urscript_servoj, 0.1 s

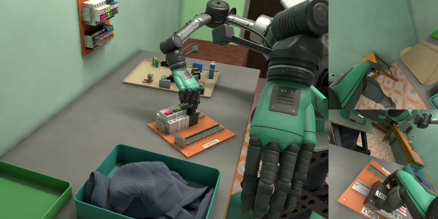R joints 116 43 -106 100 133 -68 -78, 450 -70 73, 3 1 -100, -53 85 -1, 25, tips 15 18 124, 16 72 125, 7 45 63, -10 43 56, -22 42 51. L joints 131 78 -81 85 55 -111 55, 471 577 326, -1 1 -100, -42 -91 -1, 96, tips 15 12 123, 21 -106 124, 4 -106 125, -13 -107 122, -28 -104 102. Torso joints 166. Base. Camera 641 903 628, -9 -86 -50, -100 8 4
servoj([2.0178, 0.7553, -1.8574, 1.7476, 2.3297, -1.1874, -1.3572]) # right
rq_move(189) # right
set_thumb([0.015, 0.018, 0.124]) # right
set_index([0.016, 0.072, 0.125]) # right
set_middle([0.007, 0.045, 0.063]) # right
set_ring([-0.010, 0.043, 0.056]) # right
set_little([-0.022, 0.042, 0.051]) # right
servoj([2.2878, 1.3573, -1.4067, 1.4905, 0.9573, -1.9348, 0.9563]) # left
rq_move(0) # left
set_thumb([0.015, 0.012, 0.123]) # left
set_index([0.021, -0.106, 0.124]) # left
set_middle([0.004, -0.106, 0.125]) # left
set_ring([-0.013, -0.107, 0.122]) # left
set_little([-0.028, -0.104, 0.102]) # left
set_torso([0.166])
set_base([0.000, 0.000, 0.0000])

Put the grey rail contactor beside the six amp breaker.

servoj([1.9995, 0.7515, -1.8604, 1.7415, 2.3189, -1.1770, -1.3643]) # right
rq_move(230) # right
set_thumb([0.016, 0.036, 0.121]) # right
set_index([0.017, 0.053, 0.121]) # right
set_ring([-0.010, 0.042, 0.056]) # right
set_little([-0.021, 0.041, 0.052]) # right
servoj([2.2864, 1.3549, -1.4078, 1.4868, 0.9570, -1.9328, 0.9561]) # left
set_base([0.000, 0.000, 0.0003])
